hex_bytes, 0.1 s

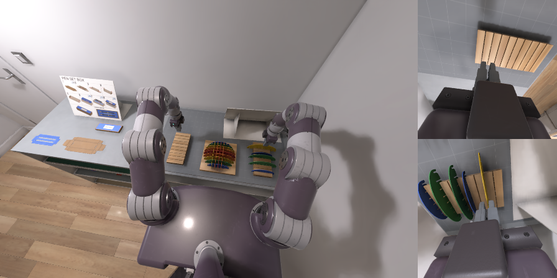R 363 762 462, 1 100 0, 15 0 99, 9. L -197 730 556, -1 100 1, -15 1 -99, 8. Base. Camera 866, 0 84 55, 100 0 0

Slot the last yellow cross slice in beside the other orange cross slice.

81A80983E80781B7FFE6A800800800800800800E73800800800
